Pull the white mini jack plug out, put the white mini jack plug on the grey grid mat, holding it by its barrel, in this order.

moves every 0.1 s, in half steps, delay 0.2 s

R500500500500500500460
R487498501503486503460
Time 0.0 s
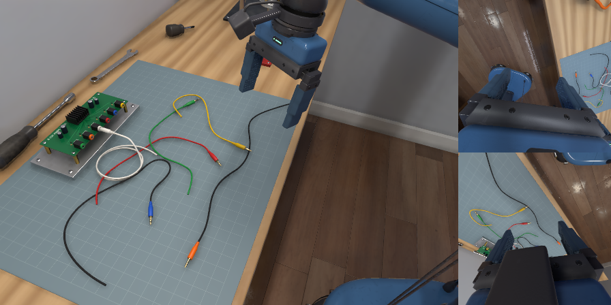C547 R520582358486599495563505423094e605535339 L532553244483599501435488575094e617523244

R464498503509462506460
R441496505514442508500
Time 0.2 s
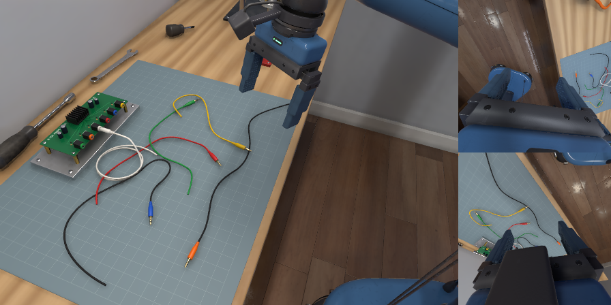C547 R520582358486599495564505424094e605535339 L532553244483599501435488575094e617523244

R422496507520428509460
R409496508522422510460
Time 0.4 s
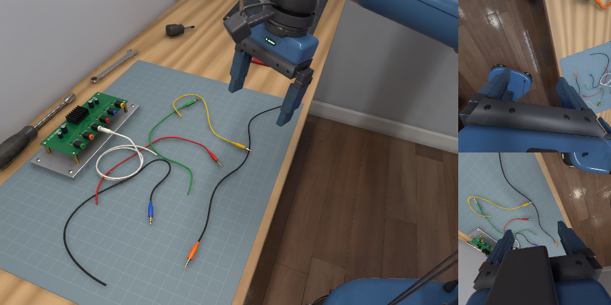C547 R515582358484599497577510437085e602535339 L532553244483598501435488575094e617523244

R407494507525422508461
R409494508527422507500
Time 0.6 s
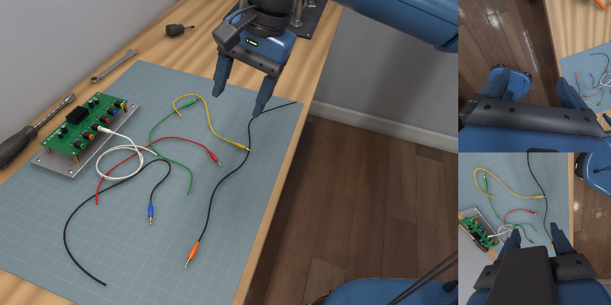C547 R505582359481598500591518463056e596534341 L532553244483598501435488575094e617523244

R409494508527422507500
R409492508528424505500
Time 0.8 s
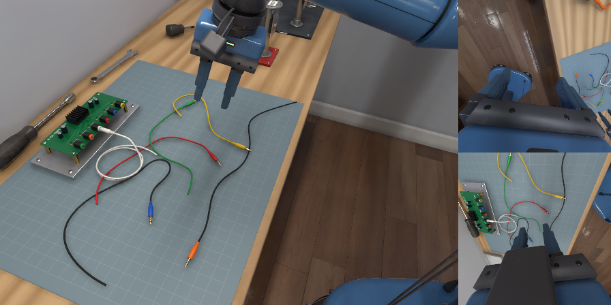C547 R495581360478597503597522494027e588533342 L532553244483599501435488575094e617523244

R412492506528424505500
R409494508530422504500
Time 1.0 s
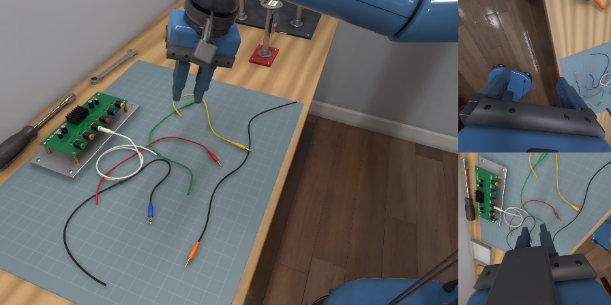C547 R485581361474596506594524526024e580531343 L532553244483599501435488575094e616523244

R409494508532424502500
R416494507531430502500
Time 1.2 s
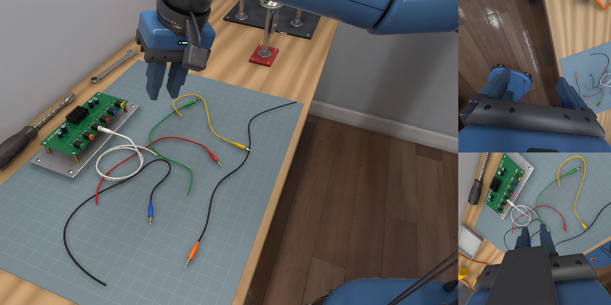C547 R475580361471595508581520554024e573528344 L532553244483599501435488575094e617523244

R426494506529438501500
R443494504521454499500
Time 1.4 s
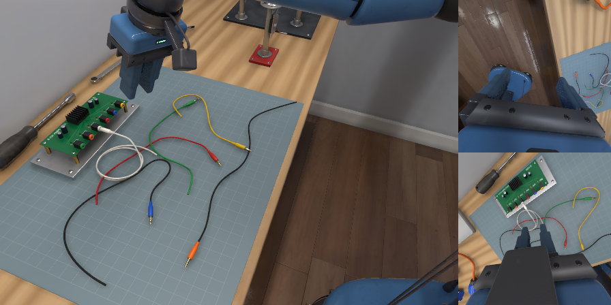C547 R464579362467594511562512577024e564524344 L532553244483599501435488575094e617523244

R460496504513474499500
R477498502506488501500
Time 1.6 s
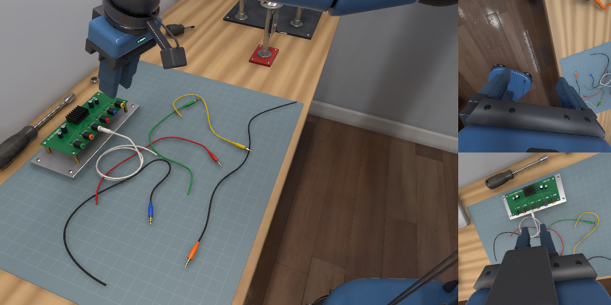C547 R456579362465593513543504590024e558520344 L532553244483599501435488575094e617523244

R492498500
hold
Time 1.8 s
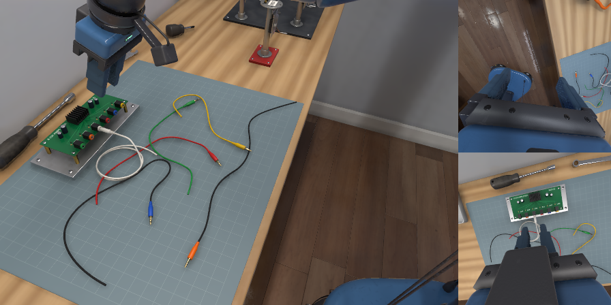C547 R452579363464592514536500593024e553517345 L532553244483599501435488575094e617523244

hold
hold
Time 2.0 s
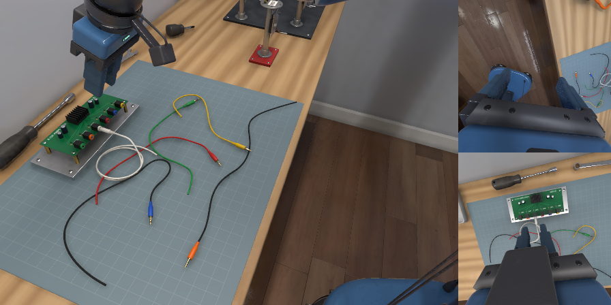C547 R452579363464592514535500594024e552516345 L532553244483599501435488575094e617523244

R500504500 L500504500
R500518500e498516500 L500516500e500518500
R500534500e498534500 L502532500e500536500
